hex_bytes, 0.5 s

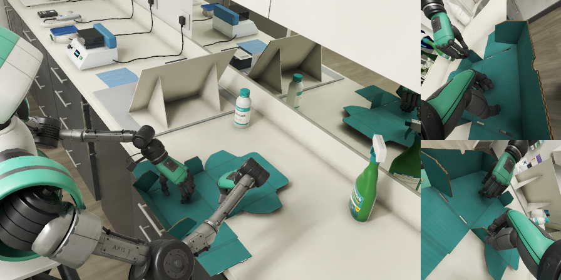R 113 888 939, 23 96 14, -67 5 74, 0, tips 15 39 124, 21 54 126, 4 53 125, -12 50 122, -28 52 110. L -64 938 1011, 6 99 9, -89 2 46, 44, tips 15 -17 124, 21 -76 126, 4 -76 125, -12 -77 122, -28 -79 109. Base. Camera 956, 3 58 82, 100 -5 0

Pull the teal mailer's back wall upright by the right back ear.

96F83C74789E46C7F6FFF8268B67977F87887BF8067B77DD80C7BD7DC8027DF8008008008008008008007CE7FD7F47FD800800800800800800800800800800800800800800800
